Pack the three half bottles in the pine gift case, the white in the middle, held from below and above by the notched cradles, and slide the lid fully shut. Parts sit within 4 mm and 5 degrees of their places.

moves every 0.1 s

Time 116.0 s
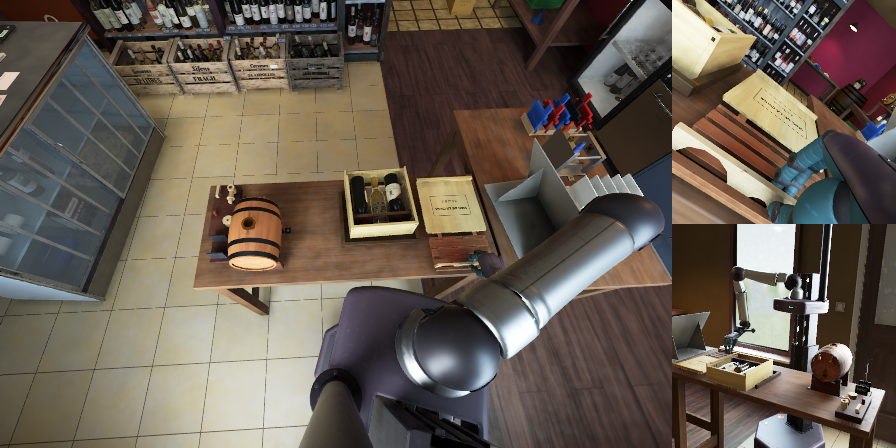C564 R615727322499594534496466594003t515538625i524555626m506556625r491540559l479540553e617604300

R499493500r499501498l500501498
R499484500
R499472499
R499461500499499500500r500501499l500501499
R498450500497499500500
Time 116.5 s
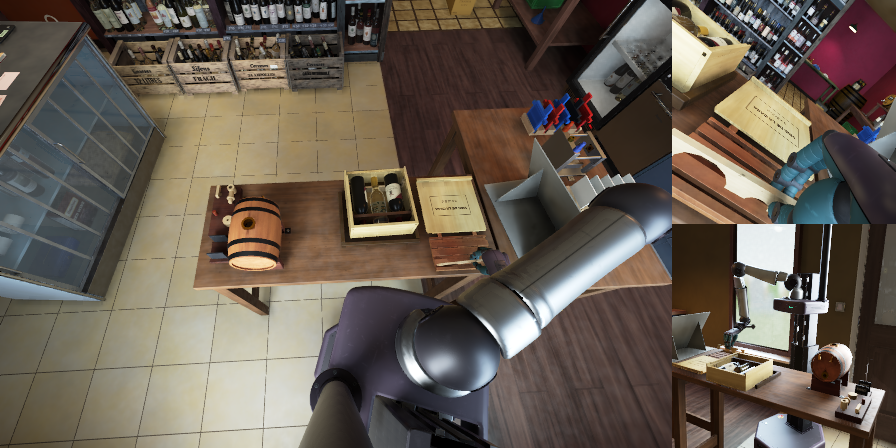C564 R615719322499594533495467594002t514538625i524555626m506556625r490541557l478541552e615597300

R496441503496499501500
R491441508t502511497r500501499
R484447515
R475459524500499500500
R466471533
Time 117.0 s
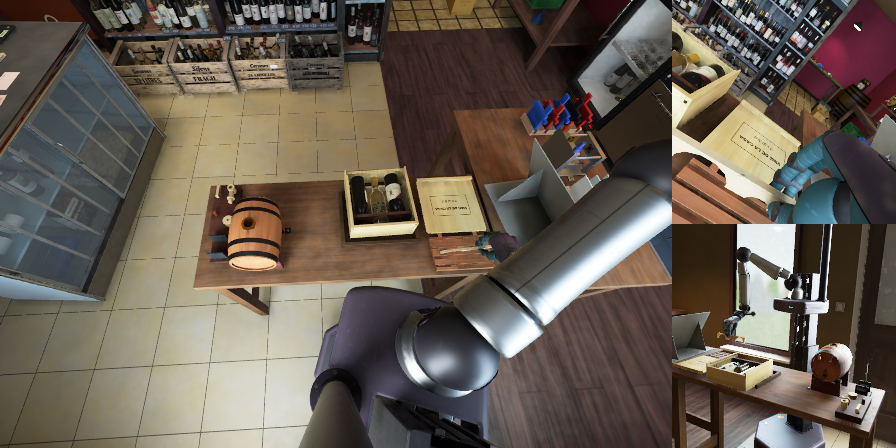C564 R611699327498595531495469595002t515538625i524555626m506556625r490542556l478542551e605575302

R458482541502498500500
R452490546
R449494549503499500500
R448497551e466496528
R447498551501499499500
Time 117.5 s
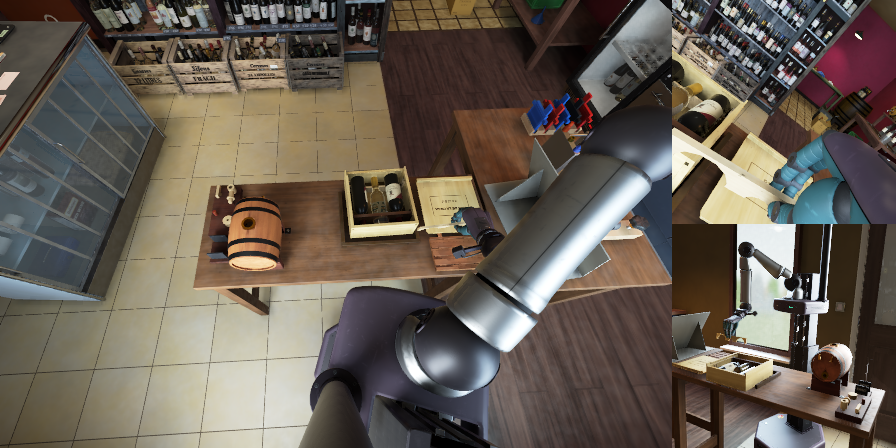C565 R592695346498594533493467594002t515538625i524555626m506556625r490542556l478542551e593569309

R447499552
R447499552499500499500
R447499552498500499500
R447499552497500499500
R447500552497500499500
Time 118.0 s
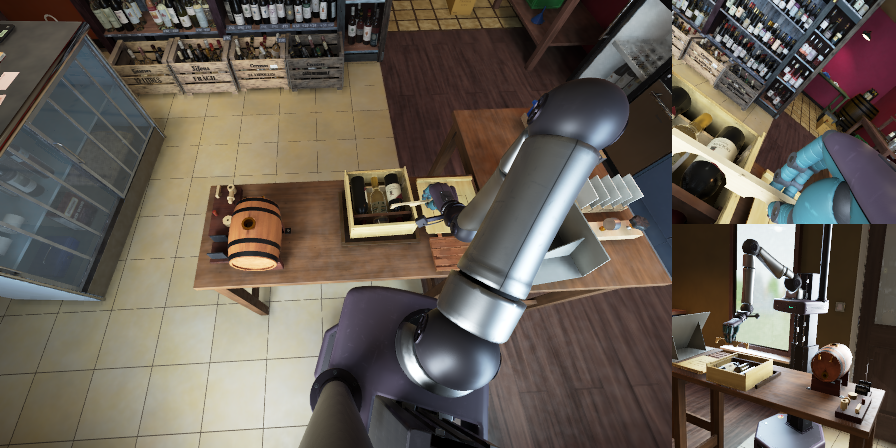C565 R572695367499595530492470595002t515538625i524555626m506556625r490542556l478542551e578567319

R447500552496500498500
R447501553495501497500
R447501553493501496500
R447502553492500496500
R449502551492500496500
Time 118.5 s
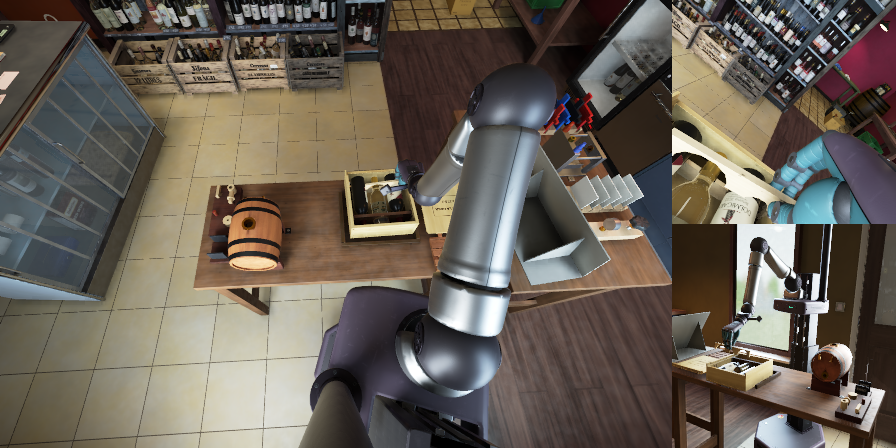C565 R552696387503597522492478597002t515538625i524555626m506556625r490542556l478542551e558567326

R453504546492500496500
R464508534494500496500
R477511521496500496500
R489510509
R497506503
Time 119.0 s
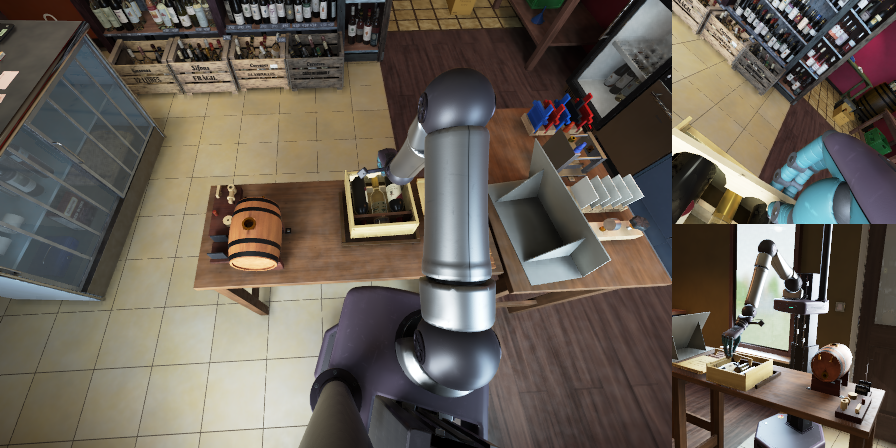C565 R541700398508599515491486599002t515538625i524555626m506556625r490542556l478542551e542571329

hold
hold
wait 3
R502499498
hold
R502499498
